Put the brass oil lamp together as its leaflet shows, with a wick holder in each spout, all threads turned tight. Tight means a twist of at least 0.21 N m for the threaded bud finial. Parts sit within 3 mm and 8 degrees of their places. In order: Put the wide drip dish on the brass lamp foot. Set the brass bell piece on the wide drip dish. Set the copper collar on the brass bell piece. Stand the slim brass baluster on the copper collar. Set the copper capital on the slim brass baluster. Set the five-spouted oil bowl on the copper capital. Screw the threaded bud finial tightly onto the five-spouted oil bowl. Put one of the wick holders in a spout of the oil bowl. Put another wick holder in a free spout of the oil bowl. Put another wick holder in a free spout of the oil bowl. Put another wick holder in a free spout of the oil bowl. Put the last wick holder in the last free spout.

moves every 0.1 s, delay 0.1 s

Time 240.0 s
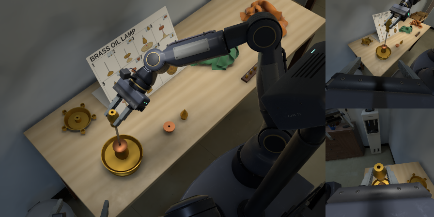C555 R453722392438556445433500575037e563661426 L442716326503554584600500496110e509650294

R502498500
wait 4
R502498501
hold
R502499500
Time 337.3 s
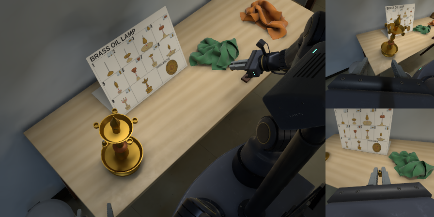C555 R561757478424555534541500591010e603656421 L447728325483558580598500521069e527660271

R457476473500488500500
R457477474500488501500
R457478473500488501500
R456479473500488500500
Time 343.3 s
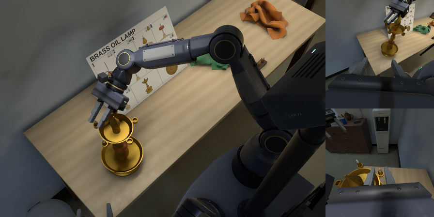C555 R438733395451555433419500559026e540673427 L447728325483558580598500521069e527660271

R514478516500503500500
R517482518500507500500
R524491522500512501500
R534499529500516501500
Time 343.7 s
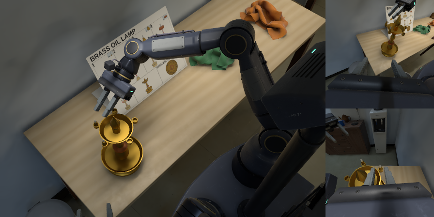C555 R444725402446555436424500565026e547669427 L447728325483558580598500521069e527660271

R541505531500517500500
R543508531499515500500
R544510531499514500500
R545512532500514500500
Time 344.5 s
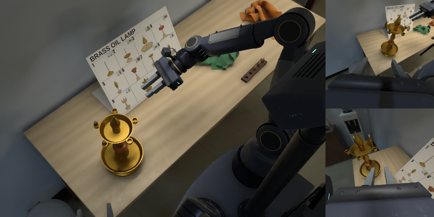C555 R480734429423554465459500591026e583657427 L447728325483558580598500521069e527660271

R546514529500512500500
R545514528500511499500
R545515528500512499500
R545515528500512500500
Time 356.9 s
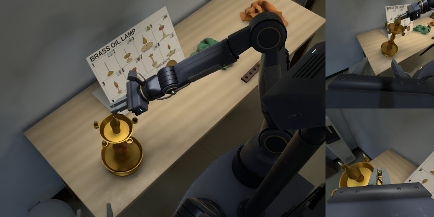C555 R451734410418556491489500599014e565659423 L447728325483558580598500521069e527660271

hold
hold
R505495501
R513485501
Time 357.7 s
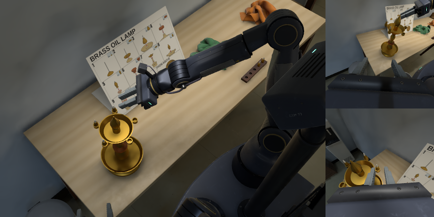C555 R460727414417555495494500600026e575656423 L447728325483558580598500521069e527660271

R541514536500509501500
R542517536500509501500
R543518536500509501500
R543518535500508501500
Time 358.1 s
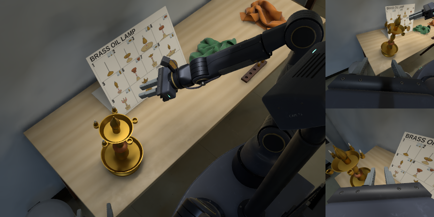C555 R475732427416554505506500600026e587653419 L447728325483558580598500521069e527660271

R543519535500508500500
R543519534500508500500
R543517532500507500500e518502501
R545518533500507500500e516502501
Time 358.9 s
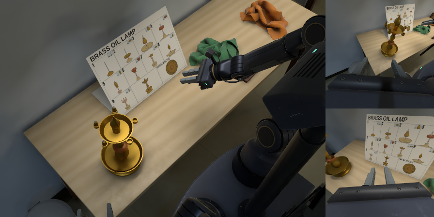C555 R515749457419553525529500596026e601654418 L447728325483558580598500521069e527660271

R546517530500507500500
R546517529500508500500
R548517529500508499500
R548516529500507499500
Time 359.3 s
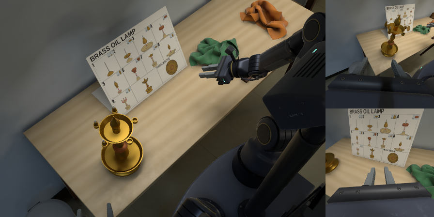C555 R535756470422553533539500592026e602656421 L447728325483558580598500521069e527660271

R547515528500507500500
R548515527500507500500
R549516527500507500500
R550516527500508499500
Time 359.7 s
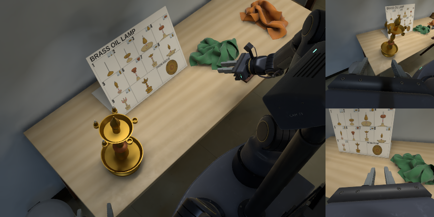C555 R556763482426553541548500588026e604659427 L447728325483558580598500521069e527660271

R550515526500508499500
R549514524500508499500
R551515525499508499500
R550515525499508500500
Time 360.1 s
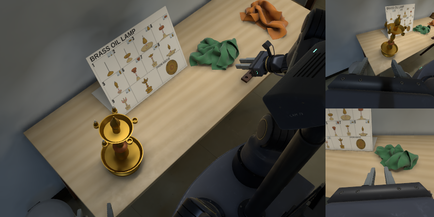C555 R575769492431554548557500582026e607665435 L447728325483558580598500521069e527660271

R549516524500509500500
R550516523500510499500
R546517522500510499500
R537517519500510499500
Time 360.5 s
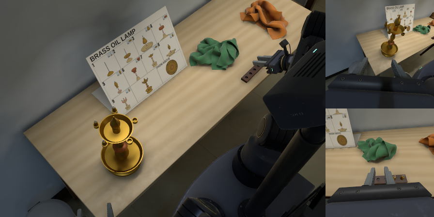C555 R599777504439555557568500573026e612674443 L447728325483558580598500521069e527660271

R524515514500508499500
R512510509500506499500
R503506504
R500502501500502500500
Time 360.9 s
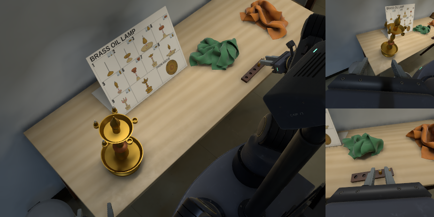C555 R608783509446556563575500566026e615680448 L447728325483558580598500521069e527660271

hold
hold
hold
hold
R498499499
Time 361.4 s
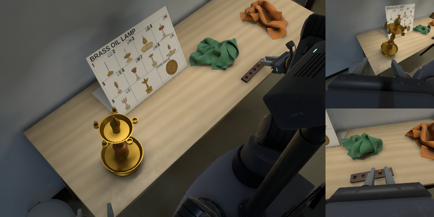C555 R608783510446556563576500565026e615681448 L447728325483558580598500521069e527660271

hold
hold
hold
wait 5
R497507502
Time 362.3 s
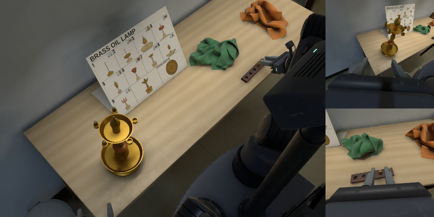C555 R608783509446556563576500565026e615680448 L447728325483558580598500521069e527660271

R495515506
R494518507
R494516506
R495511504
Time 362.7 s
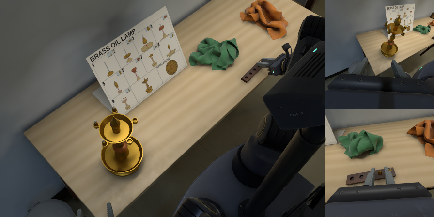C555 R606789512446556563576500565026e615685451 L447728325483558580598500521069e527660271

R497506503
R499503501
hold
hold
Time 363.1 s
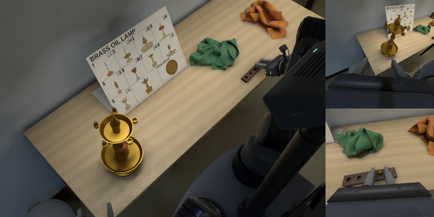C555 R605792513446556563576500565026e615688453 L447728325483558580598500521069e527660271

R500499500500500500474
hold
hold
R499499499
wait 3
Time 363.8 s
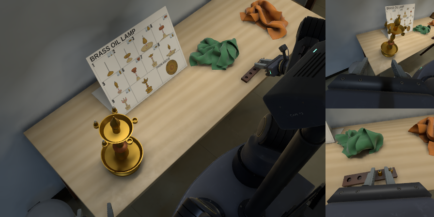C555 R605792513446556563576500565026e615688453 L447728325483558580598500521069e527660271

hold
hold
hold
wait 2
R499492499500499500500
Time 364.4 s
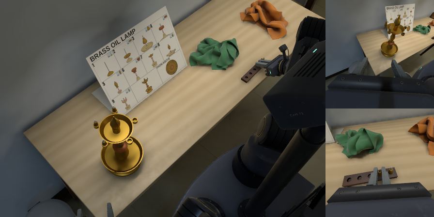C555 R605792513446556563576500565011e615688453 L447728325483558580598500521069e527660271

R496483496500497500500
R485477489500493500500
R473476480500489500500
R464474473500487500500
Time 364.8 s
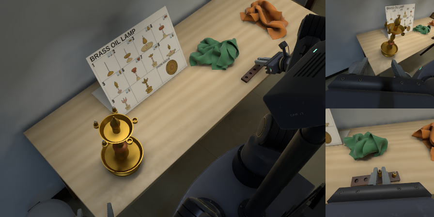C555 R600785510442556559571500570011e613683450 L447728325483558580598500521069e527660271

R460474470500487500500
R459475468500487500500
R459476466500487500500
R458476465500487500500
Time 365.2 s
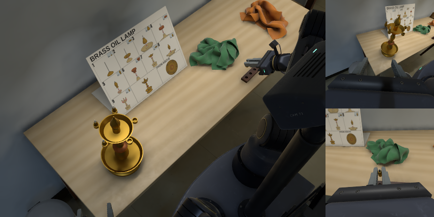C555 R583774497432556547557500582011e609672442 L447728325483558580598500521069e527660271

R459478466500488501500
R460479466500489501500
R460479465500489500500
R460479464499489500500
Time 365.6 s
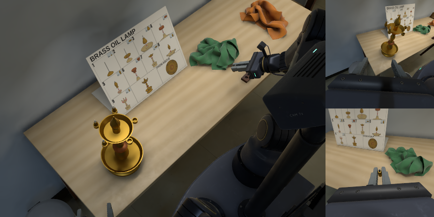C555 R565765482425556535542500591011e606662431 L447728325483558580598500521069e527660271

R460480464499489500500
R461481464500490500500
R461481463500490500500
R460481462500490501500
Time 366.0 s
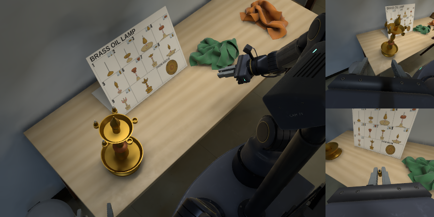C555 R548756467420556523527500596011e605655419 L447728325483558580598500521069e527660271

R461482463500490501500
R461483462500490500500
R461483462500490500500
R461483461500490500500
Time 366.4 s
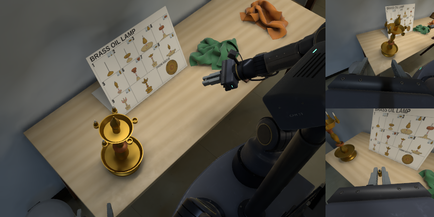C555 R531749450418556511513500599011e606652410 L447728325483558580598500521069e527660271

R462483461500490500500
R462484461500490501500
R462484462499490501500
R462485461499490500500
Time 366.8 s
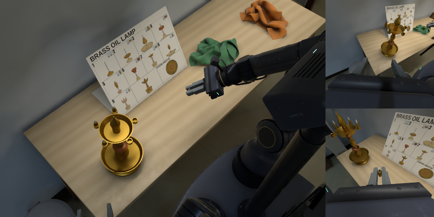C555 R514742433417556499498500600011e607652406 L447728325483558580598500521069e527660271

R463485461500491500500
R462486460500491501500
R463486460500490501500
R463487460500490500500
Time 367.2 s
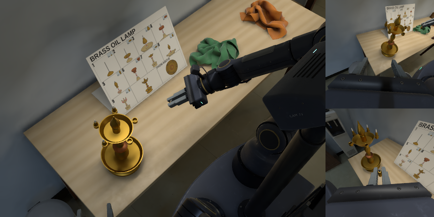C555 R497736416418556487484500599011e604652410 L447728325483558580598500521069e527660271

R463487459500490500500
R464488460500490501500
R464489460500489501500
R463490458499488500500
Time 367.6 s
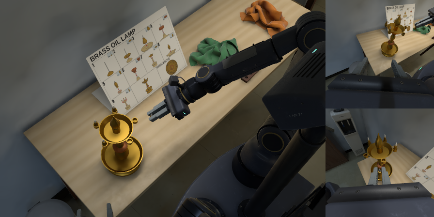C555 R481731399421556474469500595011e593653417 L447728325483558580598500521069e527660271

R466492461499488500500
R473496466500488501500
R482500476500489501500
R491502487500492500500
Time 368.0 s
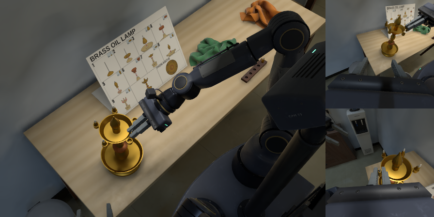C555 R467729383427556461453500588011e576653418 L447728325483558580598500521069e527660271

R497502495500495500500
hold
hold
hold
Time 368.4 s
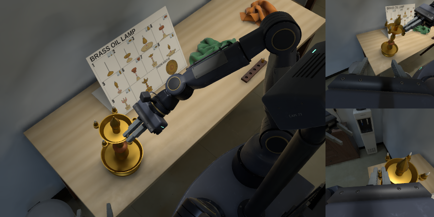C555 R465730380430556456447500585011e571655419 L447728325483558580598500521069e527660271

hold
hold
R502500501
R503501501
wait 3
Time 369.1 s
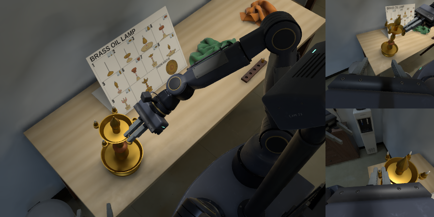C555 R466730380430556456447500585011e572655419 L447728325483558580598500521069e527660271

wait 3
R501499500
hold
hold
R500499501
R499500501
R500503500
R501504500
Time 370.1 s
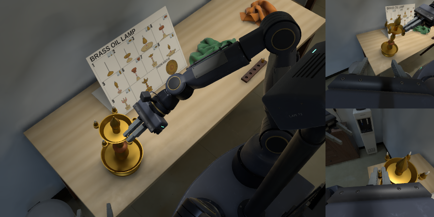C555 R465730381430556456447500585011e571655419 L447728325483558580598500521069e527660271

R501504500
R501504500
R501505500
R501504500
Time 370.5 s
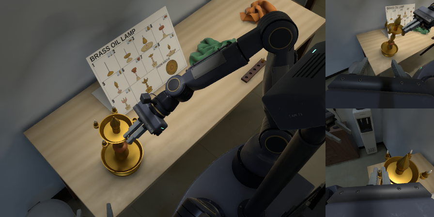C555 R465733381430556456447500585011e570656421 L447728325483558580598500521069e527660271

hold
hold
R501500500500500500515
hold
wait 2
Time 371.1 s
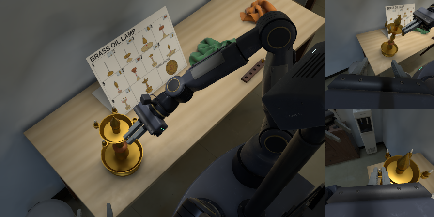C555 R465733381430556456447500585011e569656422 L447728325483558580598500521069e527660271

hold
hold
R502498501
R507490504
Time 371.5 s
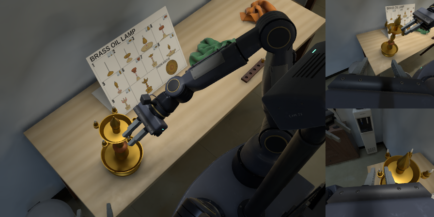C555 R465733381430556456447500585026e569656422 L447728325483558580598500521069e527660271

R514482508
R518480513500503500500
R520485518500507500500
R525494528500510500500
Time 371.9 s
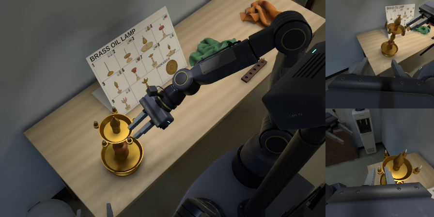C555 R471727385428556458450500586026e577653418 L447728325483558580598500521069e527660271

R532503538500513500500
R535509542500513499500
R535512541500512499500
R535513541501511499500
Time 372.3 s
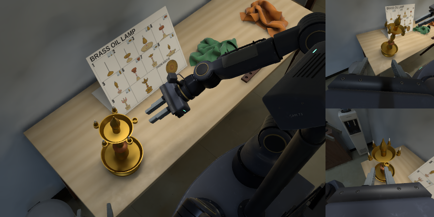C555 R484728401422556472466500594026e593652414 L447728325483557580598500521069e527660271

R536514541501510499500
R536513539500509500500
R536514539500510500500
R537514540500510499500
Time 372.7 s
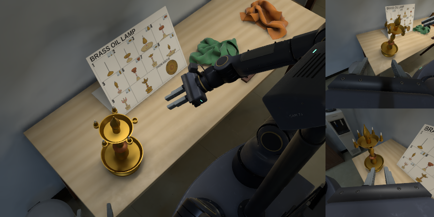C555 R500734418419556484481500598026e604652409 L447728325483558580598500521069e527660271

R536514539500510499500
R537515539500510499500
R538515538500509499500
R539515538501509499500
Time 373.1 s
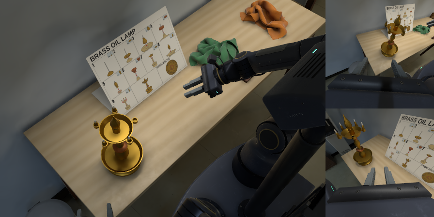C555 R516740435418557496496501600026e608652405 L447728325483558580598500521069e527660271

R538515537501510500500
R538515537500510500500
R540516537500509500500
R540516536500509499500
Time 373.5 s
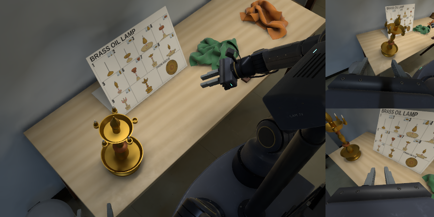C555 R533747451418557508510500600026e608652406 L447728325483557580598500521069e527660271

R540515536500510499500
R540515536500510500500
R541515535500510500500
R541515534500510500500
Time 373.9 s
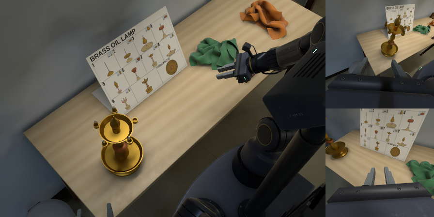C555 R550754467420557519524500597026e605653413 L447728325483558580598500521069e527660271

R541515534500510500500
R541516533500510500500
R541516533500510500500
R541515532501510500500
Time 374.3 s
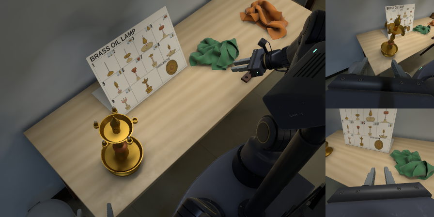C555 R568760481424557531538501593026e603658425 L447728325483558580598500521069e527660271

R542515531501510500500
R543516532500511500500
R543517532500511500500
R544518531501512500500
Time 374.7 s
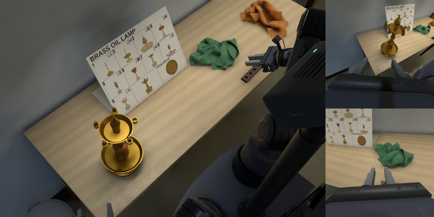C555 R587767495429557542551500586026e604666437 L447728325483558580598500521069e527660271

R543518530501513501500
R543519530501514501500
R541520529501514500500
R532520524501513500500
